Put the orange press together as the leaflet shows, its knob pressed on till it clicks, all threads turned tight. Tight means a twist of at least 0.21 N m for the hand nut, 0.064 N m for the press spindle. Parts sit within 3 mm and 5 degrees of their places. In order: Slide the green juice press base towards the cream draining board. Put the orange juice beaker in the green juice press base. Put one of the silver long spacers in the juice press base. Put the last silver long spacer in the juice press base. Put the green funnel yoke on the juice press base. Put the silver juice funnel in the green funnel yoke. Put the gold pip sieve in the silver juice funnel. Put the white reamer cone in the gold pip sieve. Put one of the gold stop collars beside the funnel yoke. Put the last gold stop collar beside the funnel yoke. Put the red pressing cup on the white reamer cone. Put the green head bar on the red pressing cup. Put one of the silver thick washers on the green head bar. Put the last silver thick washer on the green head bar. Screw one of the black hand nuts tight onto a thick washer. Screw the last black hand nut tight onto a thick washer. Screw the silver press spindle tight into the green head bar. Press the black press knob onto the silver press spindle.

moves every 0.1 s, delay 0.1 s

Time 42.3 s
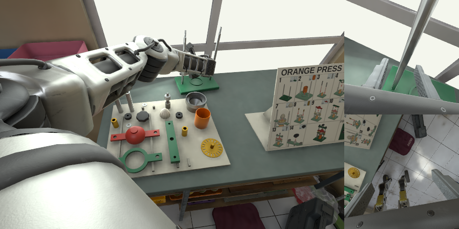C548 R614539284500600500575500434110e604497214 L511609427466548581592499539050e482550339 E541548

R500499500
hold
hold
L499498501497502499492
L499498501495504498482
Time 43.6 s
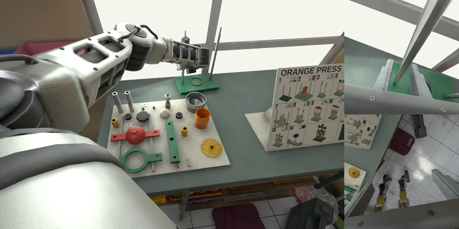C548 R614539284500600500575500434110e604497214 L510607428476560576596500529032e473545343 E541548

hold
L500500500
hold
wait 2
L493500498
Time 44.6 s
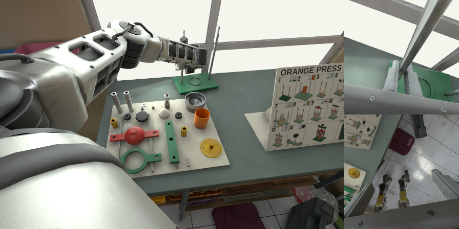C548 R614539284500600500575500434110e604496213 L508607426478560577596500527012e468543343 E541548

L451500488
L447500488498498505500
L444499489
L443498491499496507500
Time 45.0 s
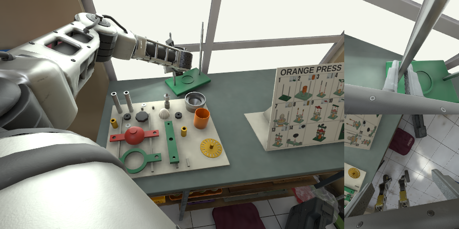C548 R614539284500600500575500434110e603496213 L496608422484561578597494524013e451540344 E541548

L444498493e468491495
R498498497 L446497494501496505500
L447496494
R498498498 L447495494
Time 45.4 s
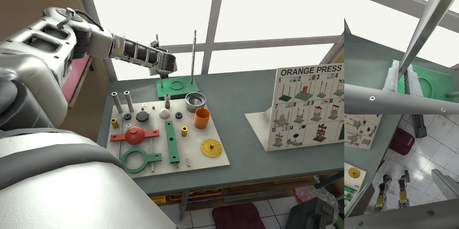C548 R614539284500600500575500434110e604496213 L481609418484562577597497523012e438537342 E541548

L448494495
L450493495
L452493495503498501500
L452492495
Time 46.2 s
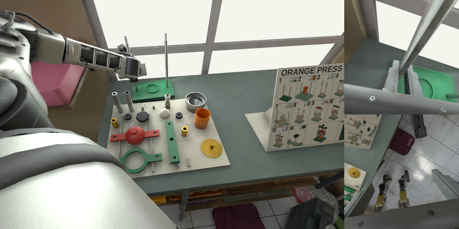C548 R614539284500600500575500434110e604496213 L449610413481562576597500524012e412535330 E541548

L454491495502498501500
L458490496
L463490496
L470489497503498501500
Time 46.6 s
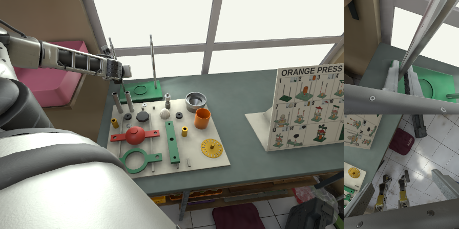C548 R614539284500600500575500434110e604496213 L436610411482562576597500523012e406534325 E541548

L477489498
L485489499
hold
hold
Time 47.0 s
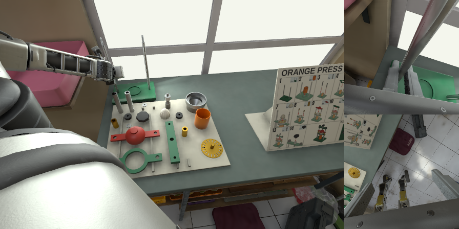C548 R614539284500600500575500434110e604496213 L429610410482562577597500523012e403534321 E541548

hold
L497494501
L500497501502499500534
L500498501
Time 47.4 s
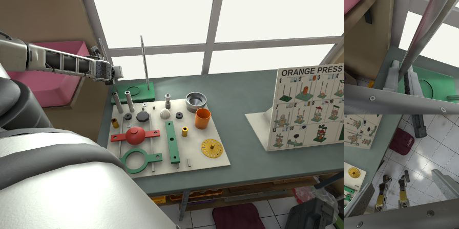C548 R614539284500600500575500434110e604496213 L428610411481561577597500524012e403534322 E541548

hold
hold
hold
hold
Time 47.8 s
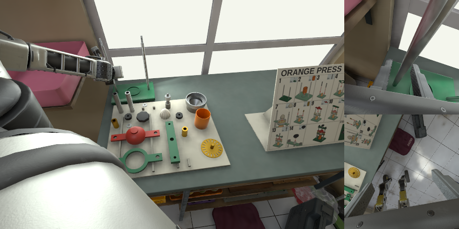C548 R614539284500600500575500434110e604497214 L428610411481561577597500524046e403534322 E541548

L501499498
L503494492
L504488487
L507486485
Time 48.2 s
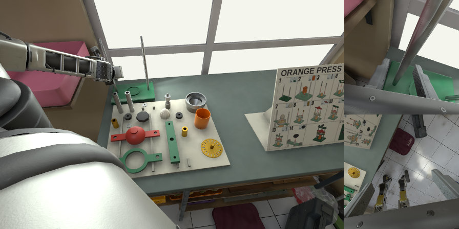C548 R614539284500600500575500434110e604497213 L429609410481560577597500524046e402534321 E541548

L512488484
L524493485499500500500
L535498485498501500506
L544501483496502500500
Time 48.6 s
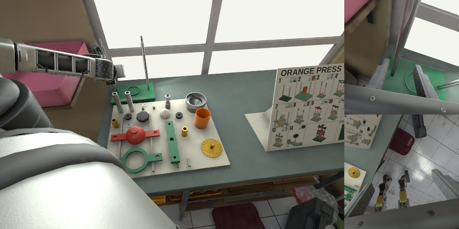C548 R614539284500600500575500434110e604497214 L435604403481561577597500524046e400533319 E541548

L548502481494502500508
L550503478492502499500
L549504476490503498506
L548505474488504498500e523498520
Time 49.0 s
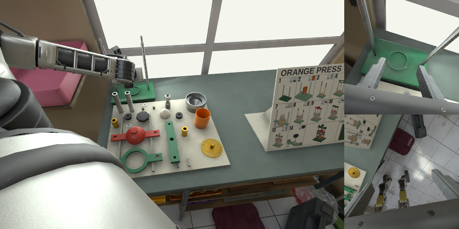C548 R614539284500600500575500434110e604497214 L455605394483567572598501521060e407534326 E541548

L548504474487504498506e525496520
L548504474486504498500e529497520
L548505472485504498504e529498518
L548505472486504498500e530498517
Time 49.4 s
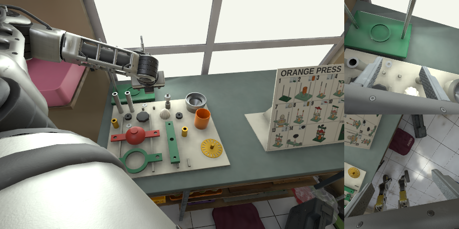C548 R614539284500600500575500434110e604497213 L476607383489580559599502515072e418533335 E541548

L547505473487504498500e534500516
L547504473488504498500e536498515
L548503473489504498500e539498513
L548502474490503498500e540500511
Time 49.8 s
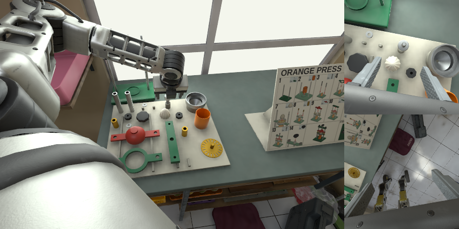C548 R614539284500600500575500434110e604496214 L497608370495590542600502509076e433532342 E541548

L547502474491503499500e540503508
L545502476493502499500e539503506
L541502478494502499500
L532501483496501499500
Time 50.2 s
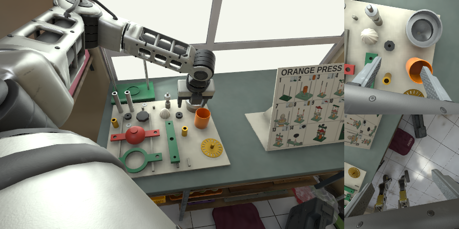C548 R614538284500600500575500434110e604496214 L518609359498595530600501505076e451532345 E541548

L521500489497501499500
L510500495
L503500499
hold
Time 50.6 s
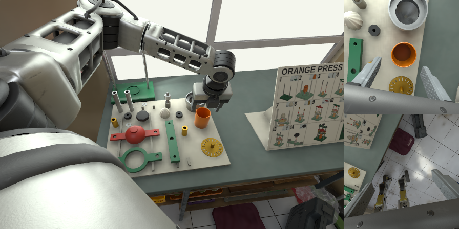C548 R614538284500600500575500434110e604496214 L528609354499597525600500503076e460533346 E541548

hold
L500508504
L501518508501500500500
L501525510
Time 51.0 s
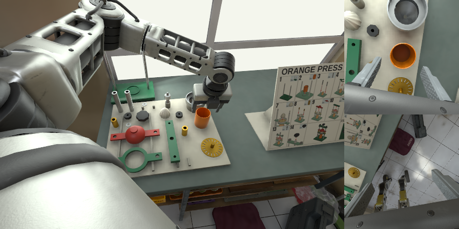C548 R614538284500600500575500434110e604496214 L528611355499597526600500503076e460534346 E541548

L501527509
L500526508
L500523506
L500517505
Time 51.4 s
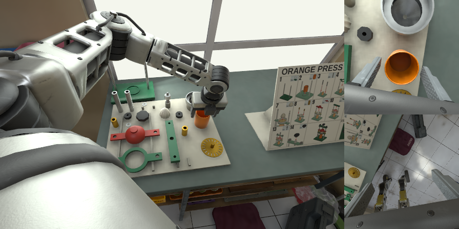C548 R614538284500600500575500434110e604496214 L528622359499597526600500503076e463539345 E541548

L500512504
L500506502
hold
hold
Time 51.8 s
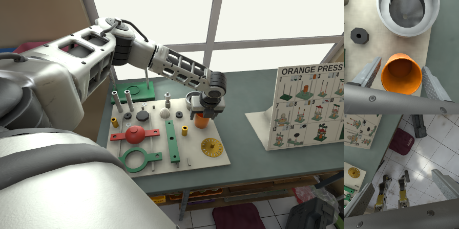C548 R614538284500600500575500434110e604496214 L528627360499596526600500503076e464542345 E541548

L500500499500500500479
hold
L500500500
hold
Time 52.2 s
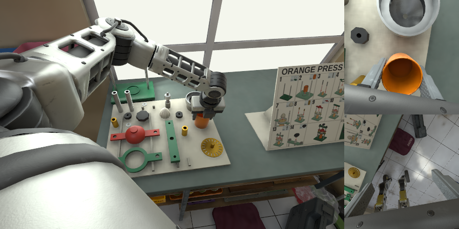C548 R614538284500600500575500434110e604496214 L528627360499596526600500503057e464542345 E541548

hold
L500500500500500500496
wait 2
L499490500
L496479500
L487472500500499500500
L476470499e472481502
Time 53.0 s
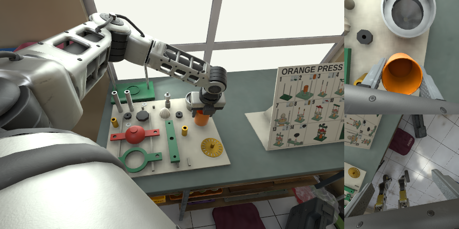C548 R614538284500600500575500434110e604496214 L527621360499596526600500503057e462540345 E541548

L466470500500498500500
L460472502
L457478507499498500500
L455484514499498500500
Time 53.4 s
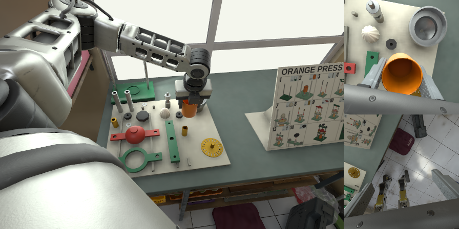C548 R614538284500600500575500434110e604496214 L511608360499596527600500505057e446533345 E541548

L455490520500498500500
L456494525500498500500
L457497527500498501500
L457500529500498501500
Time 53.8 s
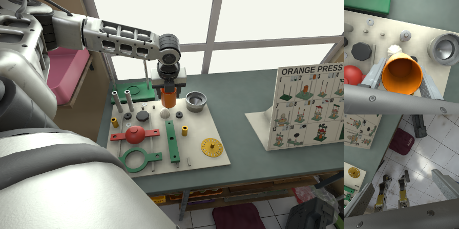C548 R614538284500600500575500434110e604496214 L492604370498597526600499509057e427532339 E541548

L458502530500498500500
L459504531500498500500
L461505532501498500500
L462507533501498500500
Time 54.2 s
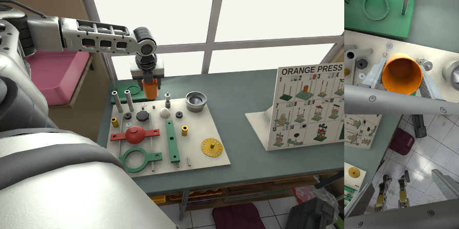C548 R614538284500600500575500434110e604496214 L472606385497597526599500512057e415533333 E541548

L464510534
L466512535500498500500e503500503
L470515535500497500500e510500508
L475517533
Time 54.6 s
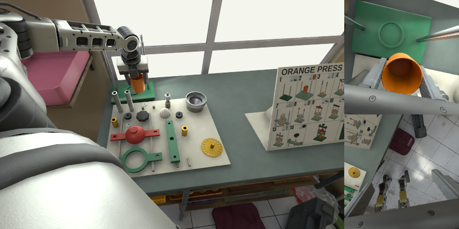C548 R614538284500600500575500434110e604496214 L458611398497597525599499515057e415533332 E541548

L483516526501499501500
L490513518501499501500
L496506509
hold
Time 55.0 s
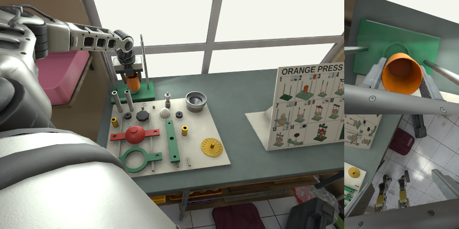C548 R614538284500600500575500434110e604496214 L451617409496596526599500516057e421535336 E541548

L501500500
hold
L500501500
L497502503
L493505506
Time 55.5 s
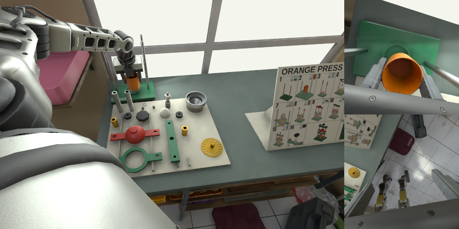C548 R614538284500600500575500434110e604496214 L451617409496596526599500516057e422535336 E541548

L492506507
L494506506
L497507503
L499510501
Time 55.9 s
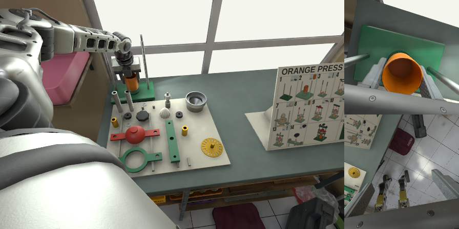C548 R614538284500600500575500434110e604496214 L449619411496596526599500516057e423536337 E541548

L500511500
L500510500
L500506500
hold
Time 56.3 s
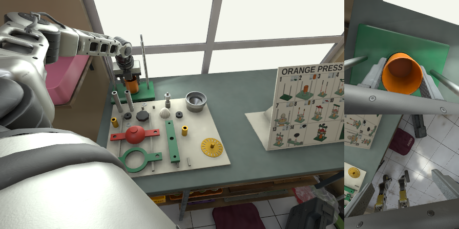C548 R614538284500600500575500434110e604496214 L448624412496596526599500516057e425538338 E541548

hold
L500501500500499499516
hold
L500501500500500500500
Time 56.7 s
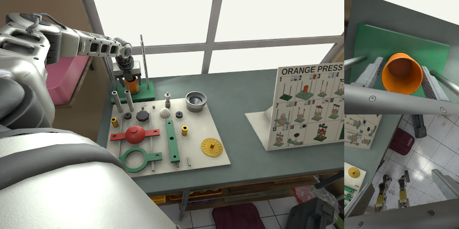C548 R614538284500600500575500434110e604496214 L448624412496596526599499517073e425538338 E541548

hold
L500499498
L502494490
L504488480501499500500
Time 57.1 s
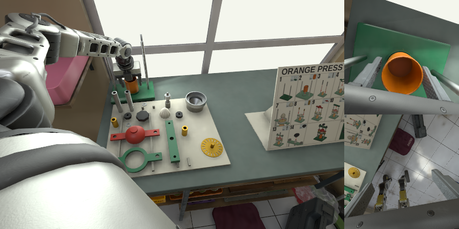C548 R614538284500600500575500434110e604496214 L448624411496596526599500517073e425538338 E541548

L505479475506496502500
L506473473510493504497
L508471474512492505500
L508471476514491506485
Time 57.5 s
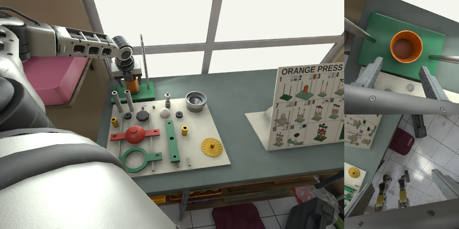C548 R614538284500600500575500434110e604496214 L451614400490593536597501524070e414534332 E541548

L508471474515490506500
L507474470514490505483
L507482464514491505500
L508492460513491505500
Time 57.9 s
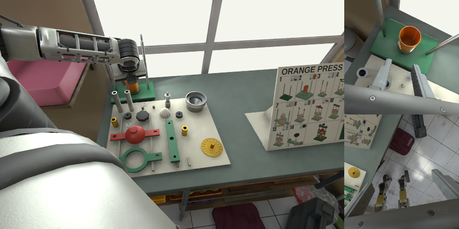C548 R614538284500600500575500434110e604496214 L454602387476582553593502538038e407533327 E541548

L508505461513491505500
L509514465512491505500
L508516474510493504500e525505520
L506513483507495503500
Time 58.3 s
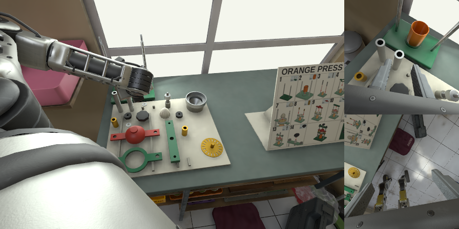C548 R614538284500600500575500434110e604496214 L458604371464568563587500550038e412535330 E541548

L503507492
L501503497
L500500500500500500500
L500500500
hold
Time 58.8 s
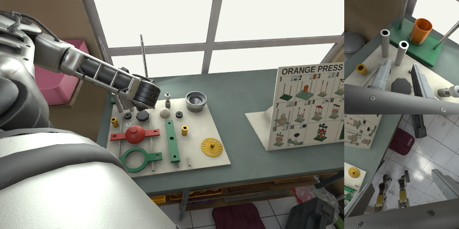C548 R614538284500600500575500434110e604496214 L459607368460564566585500552038e418536334 E541548

L499501501
L495506506
L491511512
L489515516
